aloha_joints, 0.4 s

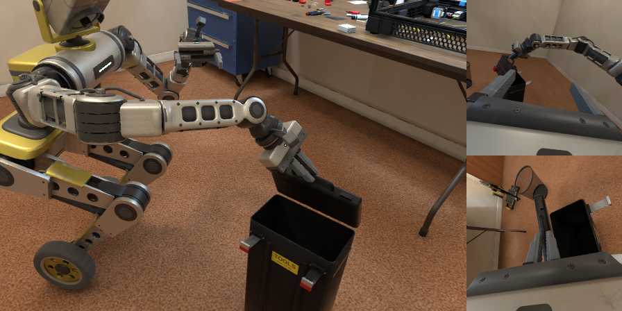R joints 104 35 -112 74 -109 46 90, 688 -221 635, 71 2 -71, -43 -78 -46, 10. L joints 20 31 4 137 -87 67 -16, 362 92 763, 34 -94 -7, -94 -34 4, 110. Torso joints 19. Camera 604 -878 1119, -12 82 -56, 99 15 1
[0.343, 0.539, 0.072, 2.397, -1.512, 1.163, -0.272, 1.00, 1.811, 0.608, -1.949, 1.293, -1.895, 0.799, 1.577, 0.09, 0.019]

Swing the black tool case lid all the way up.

[0.343, 0.539, 0.073, 2.397, -1.511, 1.163, -0.273, 1.00, 1.793, 0.392, -1.927, 1.071, -1.824, 0.900, 1.478, 0.06, 0.019]
